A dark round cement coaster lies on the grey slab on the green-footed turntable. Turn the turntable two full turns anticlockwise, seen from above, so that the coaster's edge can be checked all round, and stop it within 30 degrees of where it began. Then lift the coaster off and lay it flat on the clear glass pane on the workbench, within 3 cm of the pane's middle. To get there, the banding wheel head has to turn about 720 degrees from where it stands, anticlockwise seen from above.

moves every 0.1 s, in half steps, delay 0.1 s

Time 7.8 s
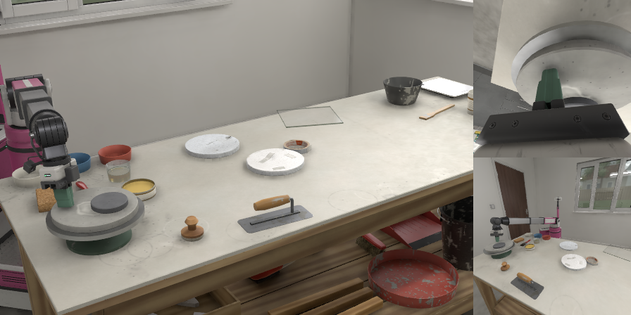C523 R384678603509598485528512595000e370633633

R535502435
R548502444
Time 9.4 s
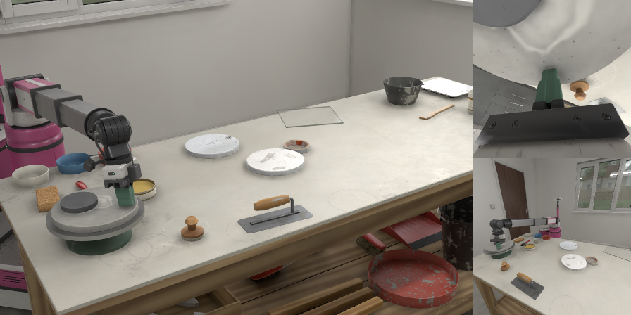C523 R423678606509598485528512595000e406633634

R463502567
R450502557
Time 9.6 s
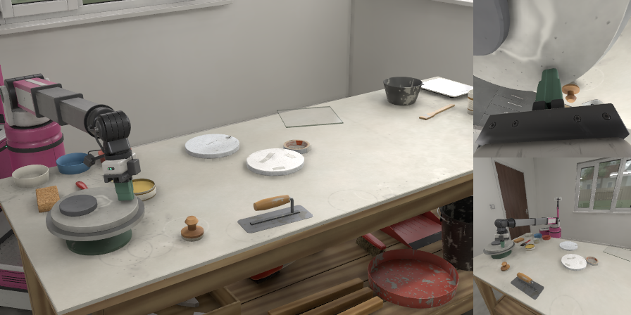C523 R421678613509598485528512595000e403633642

R440502548
R434502534
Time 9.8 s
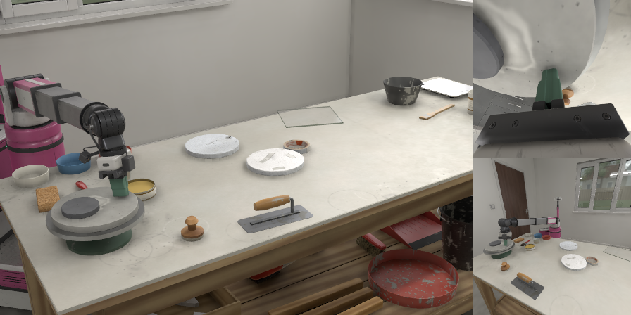C523 R416678619509598485528512595000e399633648

R430502520
R427502506
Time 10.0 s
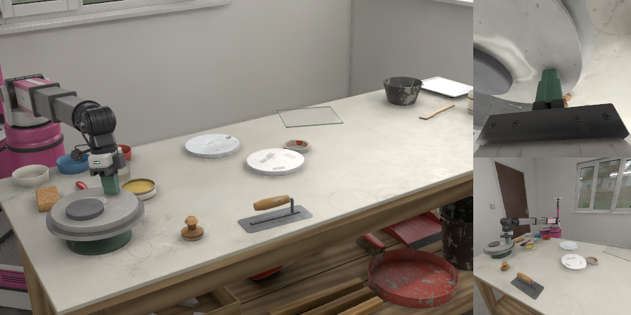C523 R409678623509598485528512595000e392634651

R426502492
R430502476
